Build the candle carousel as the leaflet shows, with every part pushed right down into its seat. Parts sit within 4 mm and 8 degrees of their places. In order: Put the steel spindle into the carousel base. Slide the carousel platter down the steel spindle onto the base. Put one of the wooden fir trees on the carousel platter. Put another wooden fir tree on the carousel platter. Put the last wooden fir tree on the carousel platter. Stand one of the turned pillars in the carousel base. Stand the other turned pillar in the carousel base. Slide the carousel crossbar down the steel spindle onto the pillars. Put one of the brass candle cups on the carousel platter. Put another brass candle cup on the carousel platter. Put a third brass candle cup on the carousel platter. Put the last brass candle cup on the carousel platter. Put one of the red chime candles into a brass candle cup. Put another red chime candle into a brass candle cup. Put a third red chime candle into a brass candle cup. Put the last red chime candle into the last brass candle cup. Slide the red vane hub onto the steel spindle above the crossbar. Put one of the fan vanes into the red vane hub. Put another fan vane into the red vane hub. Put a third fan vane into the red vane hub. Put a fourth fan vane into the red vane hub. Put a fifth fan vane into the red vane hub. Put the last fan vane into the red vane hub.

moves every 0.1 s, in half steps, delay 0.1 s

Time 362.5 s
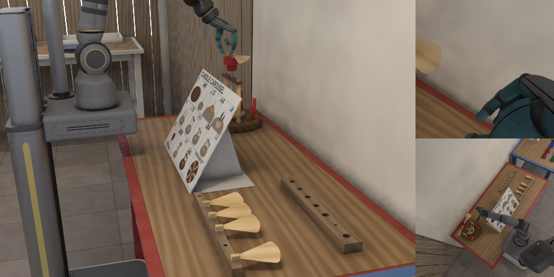C519 R516564658502600496600498496009t512524604i513555605m505536563e419498627

B490459500
R500498498 B488450500
B486443500
B484437500
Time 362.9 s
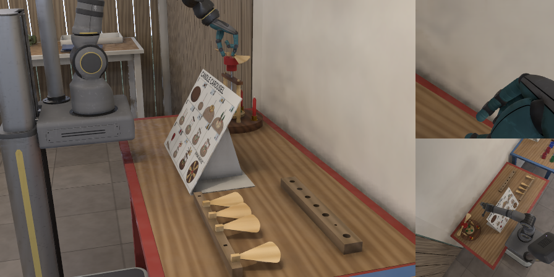C519 R516564639502600497600498496009t512524604i513555605m505536563e419498606

B483434500
B483433499
B484433499
B484435500
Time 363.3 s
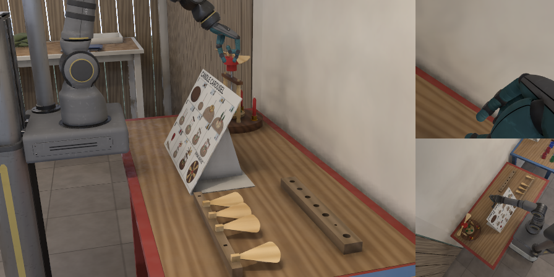C519 R516564610502600497600498496009t512524604i513555605m505536563e419498577

B485440500
R500500500 B486446500
B488453500
B491462500
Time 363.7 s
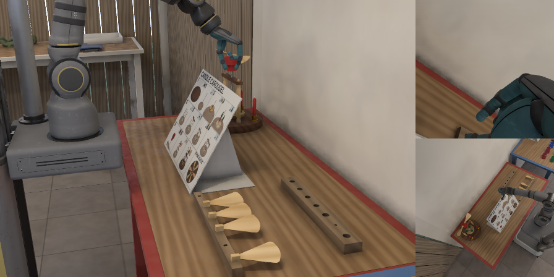C519 R516564585502600497600498496009t512524604i513555605m505536563e418498554

B494472500
B496483500
hold
hold
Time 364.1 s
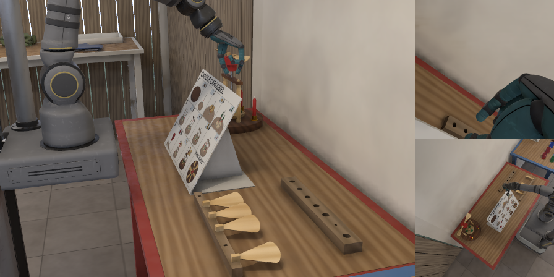C519 R516564574502600497600498496009t512524604i513555605m505536563e419498545

hold
hold
hold
R497504490500504500500
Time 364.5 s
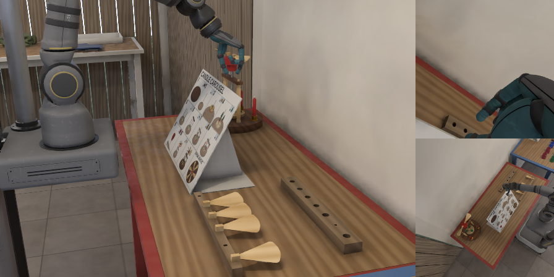C519 R516564574502600497600498496009t512524604i513555605m505536563e419498545

R489512479500510500500
R478522457500520500500
R469532438500528500500
R463542422500536502500
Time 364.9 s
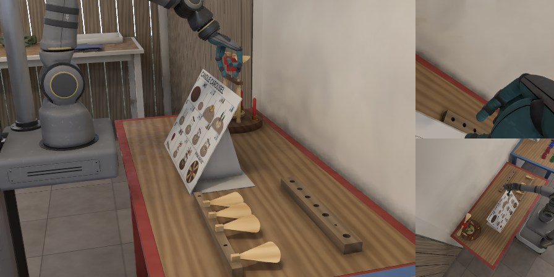C519 R513567570502600497599498488009t512524604i513555605m505536563e416497544

R464548416502540502500
R466552412502542502500
R470554411500542500500
R474556411500542500500
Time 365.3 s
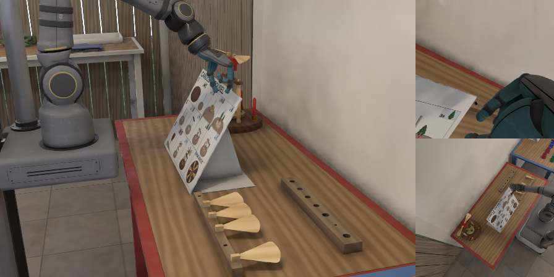C519 R506576554501600498593499464009t512524604i513555605m505536563e412497542

R478558412500544500500
R482560412500544500500
R484562411500542500500
R487564409500542500500
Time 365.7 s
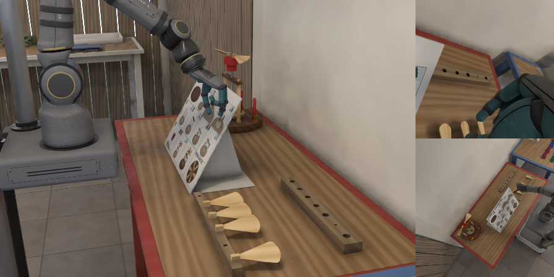C519 R502587538500600498580499440009t512524604i513555605m505536563e416497542

R489566409500542502500
R493568408500542500500
R498570409500542500500
R501572407500540500500
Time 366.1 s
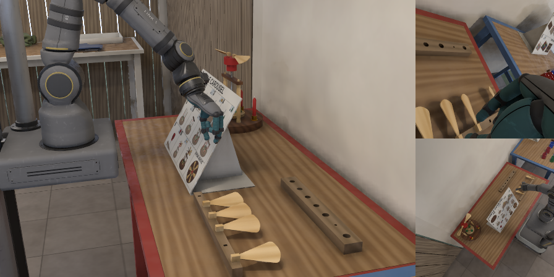C519 R501599521500600499561500421009t512524604i513555605m505536563e427500542

R505576406500540500500
R509578406500538498500
R512578410500534498500
R515574417500530498500
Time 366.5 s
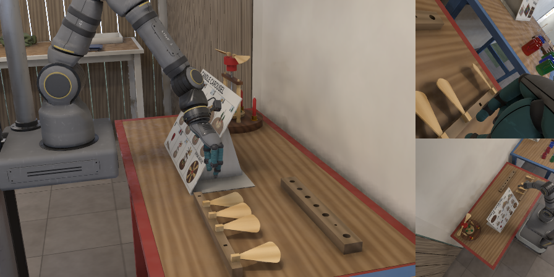C519 R502613504499600500539500408009t512524604i513555605m505536563e444507541

R516568429500526498500
R513552450500518498500
R510536468500510500500
R504518485500504500500
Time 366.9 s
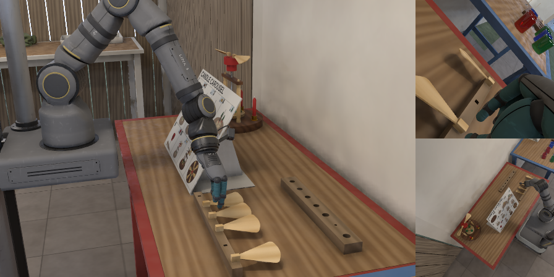C519 R504625492500600500525500403009t512524604i513555605m505536563e454516539

hold
hold
hold
R503506495
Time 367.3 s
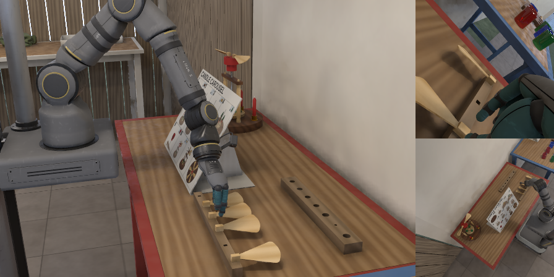C519 R504627491500600500524500403009t512524604i513555605m505536563e455517538

R505516491t500502500i499498500
R504532487t501503499i500497499m500500499
R502542488t500501500i499498500m500501500
R501542492t500502500i500497499
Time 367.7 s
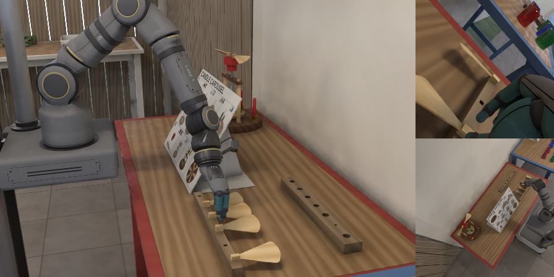C519 R505632489500600500524500403006t513526604i513553605m505536562e459521538

R502532498t501505499i501494498m500500498
R500518500t500500501i500501500m500499500
R500506500t500501500i500499500
Rt500503499i500497499m500500499
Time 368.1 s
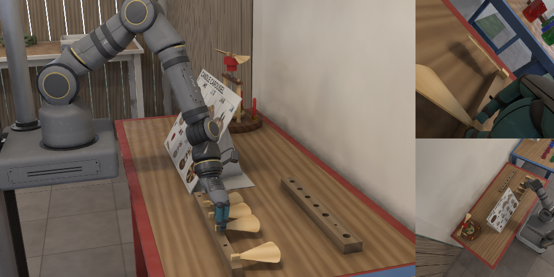C519 R505636489500600500524500403003t513528604i513550604m505536562e461524539

Rt501507498i501493498m500500497
hold
Rm500500497
Rm500500497
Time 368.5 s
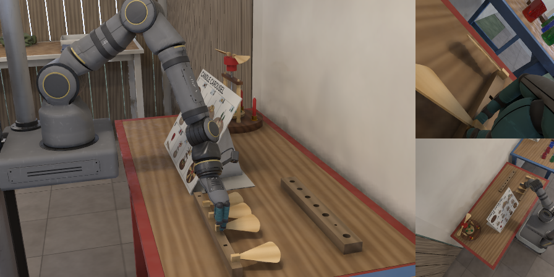C519 R505636489500600500524500403000t513529603i514548604m505536559e461524540

Ri501495499
Rm500500497
hold
hold
R500486500t500506498i500494498m500500498
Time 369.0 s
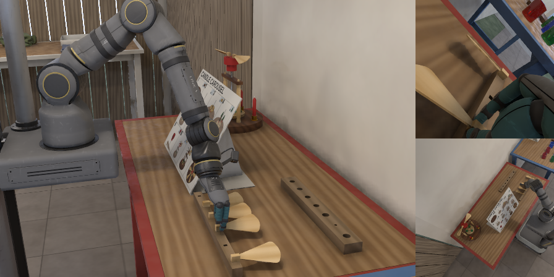C519 R505636489500600500524500403000t513529604i514548604m505537555e461524540

R502472502
R503454508
R504444518i501494498m500501499
R507430539
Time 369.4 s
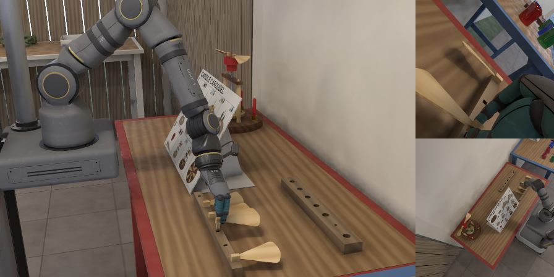C519 R506629490500600500524500403000t513530603i513548604m505537554e457519539

R512418561
R517410578500496500500
R520406586500492500500
R520404588500488502500
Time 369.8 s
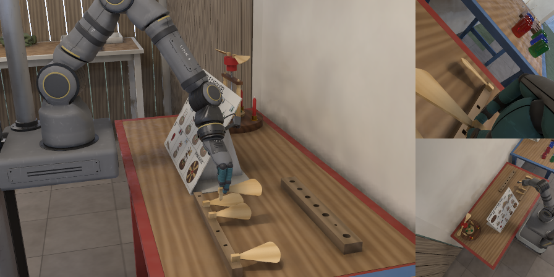C519 R508615501501600500525500403001t513530603i514548604m505538553e450511540

R521404590500486502500
R521404590500484502500
R521404590500482500500
R521406590502482500500
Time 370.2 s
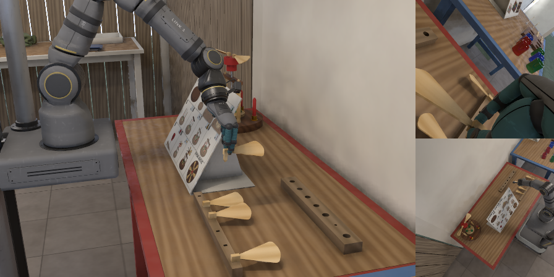C519 R512595520500600500536499407001t513530603i514548604m505538553e436503544

R522406588502480500500
R523406590500480502500
R522406588500478502500
R520410586500478500500
